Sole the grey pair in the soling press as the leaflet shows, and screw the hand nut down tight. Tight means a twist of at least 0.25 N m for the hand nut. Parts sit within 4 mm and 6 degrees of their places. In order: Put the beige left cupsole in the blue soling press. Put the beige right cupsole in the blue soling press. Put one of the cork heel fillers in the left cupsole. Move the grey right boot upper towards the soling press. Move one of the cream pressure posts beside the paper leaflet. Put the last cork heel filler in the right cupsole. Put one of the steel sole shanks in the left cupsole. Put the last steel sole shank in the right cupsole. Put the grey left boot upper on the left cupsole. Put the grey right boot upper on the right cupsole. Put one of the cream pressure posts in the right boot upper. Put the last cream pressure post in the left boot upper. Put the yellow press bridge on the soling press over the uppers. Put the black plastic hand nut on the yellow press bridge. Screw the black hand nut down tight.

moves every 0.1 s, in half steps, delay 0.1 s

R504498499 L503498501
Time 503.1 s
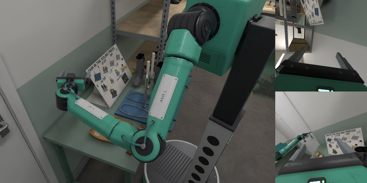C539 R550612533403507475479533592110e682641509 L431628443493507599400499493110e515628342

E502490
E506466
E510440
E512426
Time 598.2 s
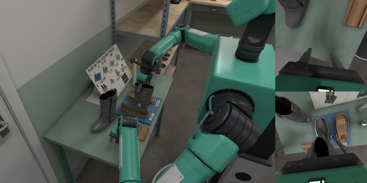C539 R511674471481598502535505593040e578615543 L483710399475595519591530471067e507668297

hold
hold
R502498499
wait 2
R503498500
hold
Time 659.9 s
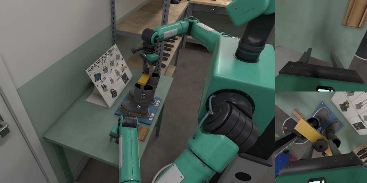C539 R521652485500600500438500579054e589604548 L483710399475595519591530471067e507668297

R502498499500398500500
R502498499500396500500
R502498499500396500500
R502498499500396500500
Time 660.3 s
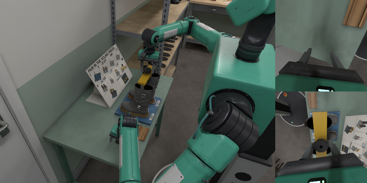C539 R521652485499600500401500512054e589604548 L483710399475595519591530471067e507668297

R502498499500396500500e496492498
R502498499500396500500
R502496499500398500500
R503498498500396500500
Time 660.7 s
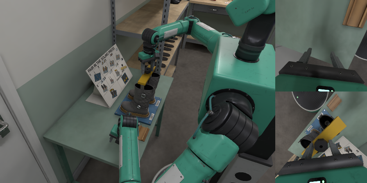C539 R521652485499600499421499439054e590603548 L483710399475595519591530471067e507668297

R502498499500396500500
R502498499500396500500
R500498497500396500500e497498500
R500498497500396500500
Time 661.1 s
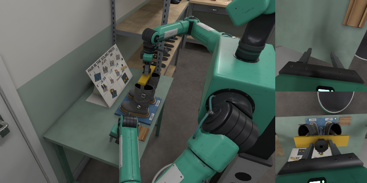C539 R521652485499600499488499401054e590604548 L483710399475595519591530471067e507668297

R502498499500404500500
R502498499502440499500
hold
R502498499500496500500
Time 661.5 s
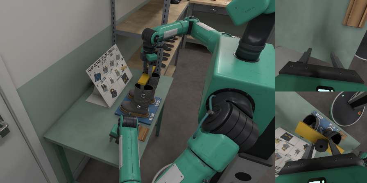C539 R521652485500600499542499409054e590604548 L483710399475595519591530471067e507668297

hold
R503498498
hold
hold
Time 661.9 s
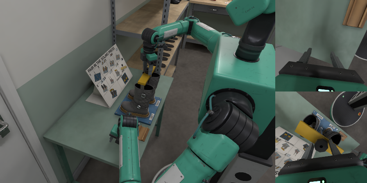C539 R521652485500600499543499410054e590604548 L483710399475595519591530471067e507668297

hold
R503500498
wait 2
R502498499
hold
R502498499501500502460
R502498499501500502460
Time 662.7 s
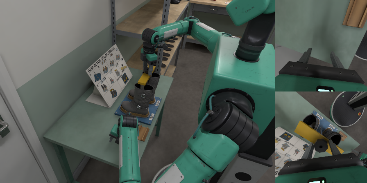C539 R521652485500600499543499410054e590604548 L483710399475595519591530471067e507668297

R502498499500500500460
R503498498500500500490
R503498498500524500490
R503498498500566500490e497496500
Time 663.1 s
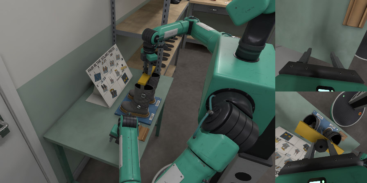C539 R521652485499600499543500410042e590604548 L483710399475595519591530471067e507668297

R503498498500594500500
R502498499500602500500
R502498499500604500500
R502498499500604500500e497498500
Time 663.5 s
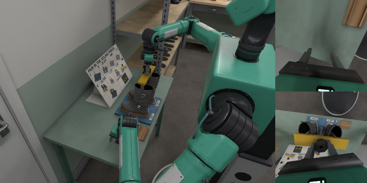C539 R521652485499600499483499401042e590604548 L483710399475595519591530471067e507668297

R502498499500604500500
R502498499500606500500
R502498499500604500500
R503498500500604500500e500498500
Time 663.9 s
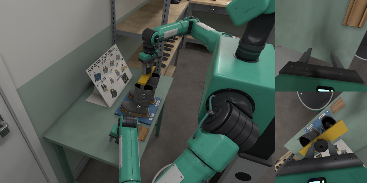C539 R521652485500600499418499443042e589604548 L483710399475595519591530471067e507668297

R503498500500604500500
R503498500500604500500
R504498499500604500500
R504498499500604500500e496496498
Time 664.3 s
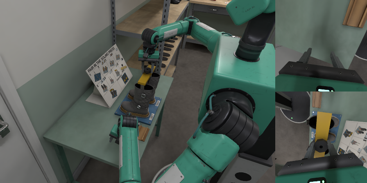C539 R521652485500600499402500517042e590604548 L483710399475595519591530471067e508668297

R504498499500604500500
R504498499500604500500
R504498499502606499500
R504498499502606499500
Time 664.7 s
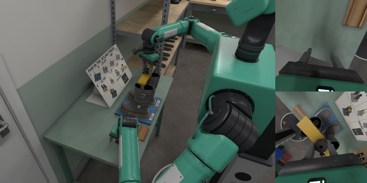C539 R521652485500600499442501582042e590604548 L483710399475595519591530471067e507668297

R504498499500604500500e500498500
R504498499500604500500
R504498499502604499500
R504498499502604499500
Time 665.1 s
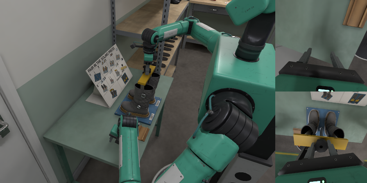C539 R521652485499600499518501598042e590604548 L483710399475595519591530471067e507668297

R505498496500604500500e497498500
R505498496500604500500
R505498496500604500500
R505498496500604500500
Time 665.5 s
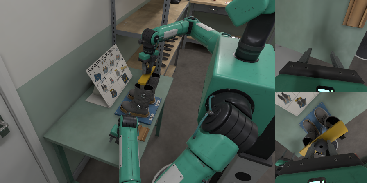C539 R521652485499600499582501557042e590604548 L483710399475595519591530471067e507668297

R503498498500602500500
R503498498500602500500e497498500
R503498498500582500500
R503498498500540500500
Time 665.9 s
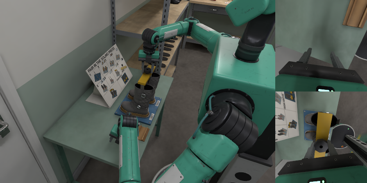C539 R521652486499600499598501483042e590605548 L483710399475595519591530471067e507668297

hold
hold
R503498498500500500512
hold
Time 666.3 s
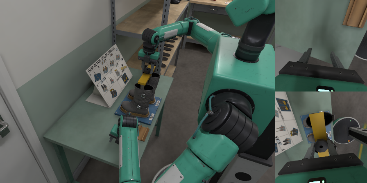C539 R521652486499600499594501466042e590605548 L483710399475595519591530471067e507668297

hold
hold
R500498497500492500500
R500498497500456500500
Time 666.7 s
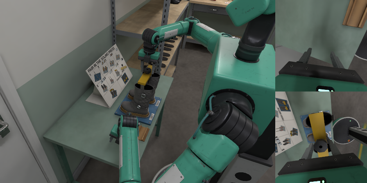C539 R521652485499600499594501466054e590605548 L483710399475595519591530471067e507668297

R502498499500418500500
R502498499500400500500
R502498499500396500500e497494500
R502498499500396500500
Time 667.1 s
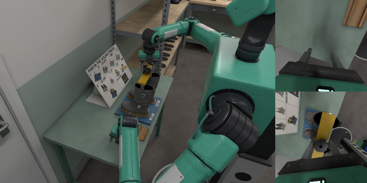C539 R521652485499600499599501516054e590605548 L483710399475595519591530471067e507668297

R502498499500396500500
R503500498500396500500
R502498499500396500500
R502498499500396500500e497498500
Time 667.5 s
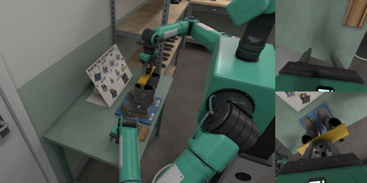C539 R521652485500600499558501581054e590605548 L483710399475595519591530471067e507668297

R502498499500396500500
R502498499500398500500
R502498499500396500500
R502498499498396501500e500494500
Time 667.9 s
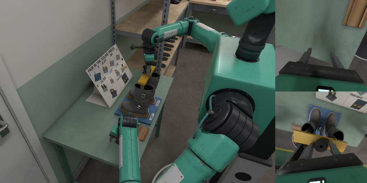C539 R521652485500600499484501599054e589605548 L483710399475595519591530471067e507668297

R503498498498396501500
R503498498500396500500
R502498499500396500500
R502498499500396500500
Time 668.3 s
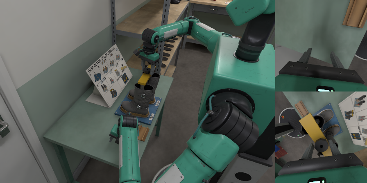C539 R521652485500600499419500558054e590604548 L483710399475595519591530471067e507668297

R502498499500396500500e496498498
R502500499500396500500
R502500499500396500500
R502498499500396500500
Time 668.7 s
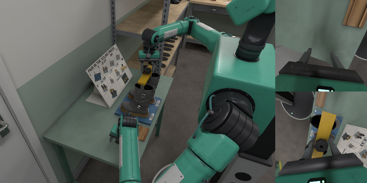C539 R521652485500600500401500484054e590604548 L483710399475595519591530471067e507668297

R500498497500396500500e498496501
R502498499500396500500
R502498499500404500500
R502498499500440500500
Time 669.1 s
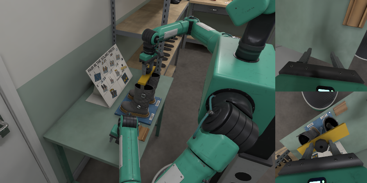C539 R521652485499600499442499419054e590604548 L483710399475595519591530471067e507668297

R502498499500480500500
hold
R502498496500500500500
hold
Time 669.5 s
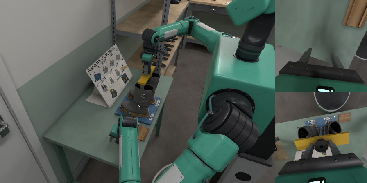C539 R521652486499600499465499406054e590604548 L483710399475595519591530471067e507668297

R502498499
R502498499500500500460
R502498499500500500460
R502498499500500500460
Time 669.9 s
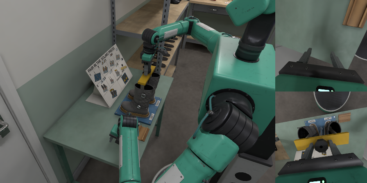C539 R521652485499600499466499406051e590604548 L483710399475595519591530471067e507668297

R502498499500500500490
R502498499500524500490
R502498499500566500490
R502498499500594500500e496498498
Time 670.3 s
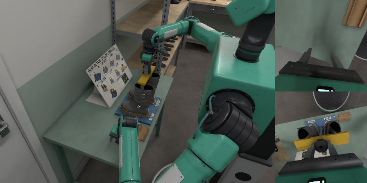C539 R521652485499600499459499409042e590604548 L483710399475595519591530471067e507668297

R502498499500602500500
R502498499500604500500
R503498500500604500500e500498500
R503498500500604500500
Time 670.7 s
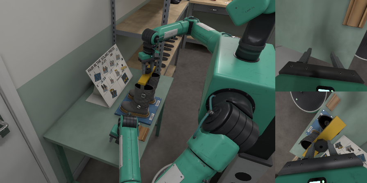C539 R521652485499600499408499460042e590604548 L483710399475595519591530471067e507668297

R503498500502604499500
R503498500502604499500
R504498499500604500500
R504498499502604499500e498498501
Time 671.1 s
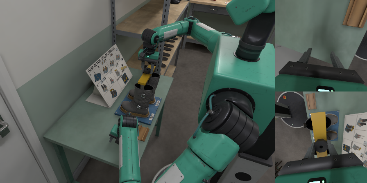C539 R521652485499600499407500537042e590604548 L483710399475595519591530471067e508667297

R504498499502604499500
R504498499500604500500
R504498499500604500500e496498498
R504498499502604499500
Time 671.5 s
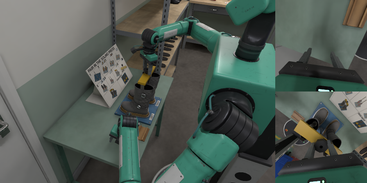C539 R521652485499600499460501592042e590605548 L483710399475595519591530471067e508668297

R504498499500604500500
R506498498500604500500
R506498498500604500500e496496498
R506498498499604498500
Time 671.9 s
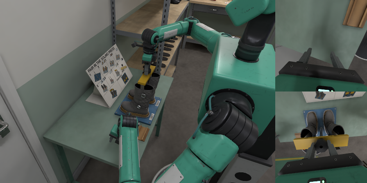C539 R521652485499600499537501593042e590605548 L483710399475595519591530471067e507668297

R505498496499604498500
R505498496500604500500
R505498496500604500500
R505498496500604500500
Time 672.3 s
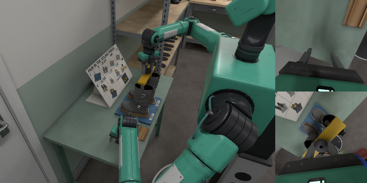C539 R521652486499600499592501540042e590605548 L483710399475595519591530471067e507668297

R505498496500602500500e496496498
R503498498500578500500
R503498498500540500500
hold
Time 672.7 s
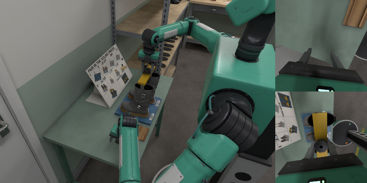C539 R521653486499600499595501470042e590605548 L483710399475595519591530471067e507668297

hold
R502498496500498500512
hold
R503498498
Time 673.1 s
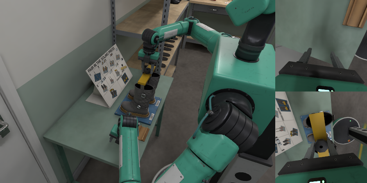C539 R521653485499600499594500466052e590605548 L483710399475595519591530471067e507668297

hold
R502498499500494500500
R502498499500458500500
R502498499500418500500
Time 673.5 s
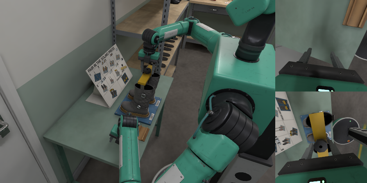C539 R521652485499600499595500467054e590605548 L483710399475595519591530471067e507668297

R502498499500400500500
R502498499500396500500
R500498497500394500500e498498501
R500498497500396500500
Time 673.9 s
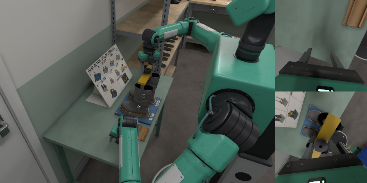C539 R521653485500600499594501535054e590605548 L483710399475595519591530471067e507668297

R502498499500396500500
R502498499500398500500e497496500
R502498499500398500500
R503498498500396500500
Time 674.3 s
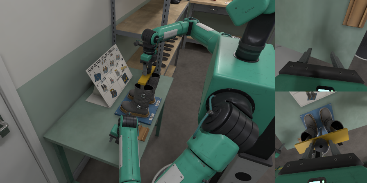C539 R521652485500600499541501591054e589605548 L483710399475595519591530471067e507668297

R503500498500396500500
R502498499500396500500
R502498499500396500500e497496500
R502498499500396500500
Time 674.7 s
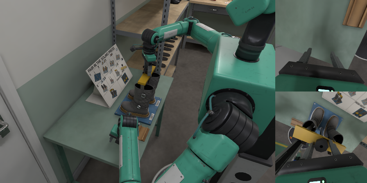C539 R521653485500600500465500594054e589605548 L483710399475595519591530471067e507668297

R502498499500396500500
R502498499500396500500
R502498499500396500500e501496502
R502498499499396498500
